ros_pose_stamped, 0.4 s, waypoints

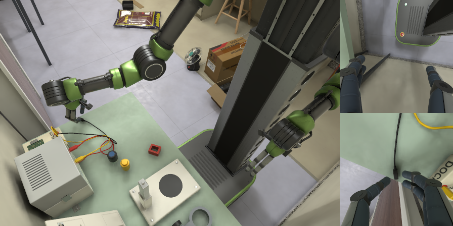R 573 -404 44, 7 -8 -99, 83 55 2, 25, tips 0 -21 146, 12 20 146, -12 20 147. L 94 220 72, 20 0 -98, -98 0 -20, 126, tips 0 75 145, 12 -74 147, -12 -74 147. Base. Camera 624 283 873, -38 -46 -81, -81 59 4
right_pose: {position: {x: 0.5734, y: -0.4042, z: 0.0438}, orientation: {x: 0.472, y: 0.880, z: -0.017, w: 0.050}}
right_gripper: {position: 0.0246}
right_thumb: {thumb_x: 0.0000, thumb_y: -0.0214, thumb_z: 0.1455}
right_index: {index_x: 0.0115, index_y: 0.0204, index_z: 0.1463}
right_middle: {middle_x: -0.0115, middle_y: 0.0202, middle_z: 0.1466}
left_pose: {position: {x: 0.0935, y: 0.2201, z: 0.0721}, orientation: {x: -0.704, y: 0.703, z: -0.071, w: 0.069}}
left_gripper: {position: 0.1261}
left_thumb: {thumb_x: 0.0000, thumb_y: 0.0752, thumb_z: 0.1454}
left_index: {index_x: 0.0115, index_y: -0.0741, index_z: 0.1465}
left_middle: {middle_x: -0.0115, middle_y: -0.0741, middle_z: 0.1465}
base: {forward: 0.0000, left: 0.0000, turn_left: 0.000}

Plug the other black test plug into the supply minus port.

right_pose: {position: {x: 0.5727, y: -0.4027, z: 0.0152}, orientation: {x: 0.472, y: 0.880, z: -0.017, w: 0.051}}
right_gripper: {position: 0.0244}
right_thumb: {thumb_x: 0.0000, thumb_y: -0.0212, thumb_z: 0.1455}
right_index: {index_x: 0.0115, index_y: 0.0203, index_z: 0.1466}
right_middle: {middle_x: -0.0115, middle_y: 0.0201, middle_z: 0.1467}
left_pose: {position: {x: 0.0935, y: 0.2199, z: 0.0722}, orientation: {x: -0.704, y: 0.703, z: -0.072, w: 0.069}}
